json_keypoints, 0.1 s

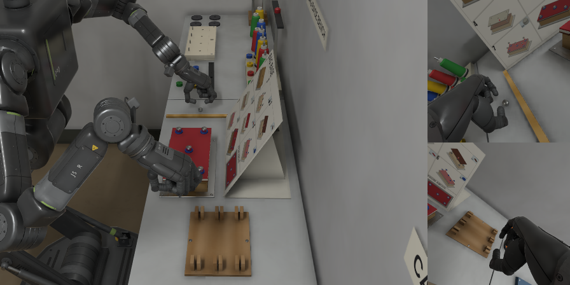R 406 -371 194, 0 0 -100, 100 0 0, 15, tips 18 26 107, 17 68 108, 6 43 74, -10 40 66, -21 39 60. L 417 272 24, 0 0 -100, -100 0 0, 15, tips 17 -26 106, 17 -68 108, 6 -44 74, -10 -40 66, -21 -39 59. Base. Camera 525 -1117 862, -4 81 -58, 100 3 -2
{"right": {"points": [406.3, -370.4, 313.5, 389.0, -370.7, 193.5, 423.7, -370.6, 193.5], "thumb": [17.5, 25.9, 106.8], "index": [17.2, 67.7, 107.8], "middle": [6.0, 43.3, 74.1], "ring": [-9.7, 40.0, 66.0], "little": [-21.0, 39.5, 59.6]}, "left": {"points": [417.1, 271.4, 144.0, 399.8, 271.9, 24.0, 434.6, 271.7, 24.0], "thumb": [17.4, -26.0, 106.5], "index": [17.3, -67.9, 107.9], "middle": [6.0, -43.7, 73.8], "ring": [-10.0, -40.1, 66.1], "little": [-21.1, -39.2, 59.4]}, "base": [0.0, 0.0, 0.000]}

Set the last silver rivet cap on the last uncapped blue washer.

{"right": {"points": [406.3, -370.4, 313.6, 388.9, -370.5, 193.6, 423.7, -370.4, 193.6], "thumb": [17.5, 25.6, 107.2], "index": [17.2, 67.6, 107.8], "middle": [6.1, 43.5, 73.7], "ring": [-9.8, 39.9, 66.0], "little": [-21.2, 39.5, 59.3]}, "left": {"points": [417.5, 271.3, 138.4, 400.3, 271.7, 18.4, 435.2, 271.6, 18.4], "index": [17.6, -68.3, 108.4], "middle": [6.0, -43.8, 73.4], "little": [-21.7, -39.3, 58.8]}, "base": [0.0, -0.2, 0.000]}
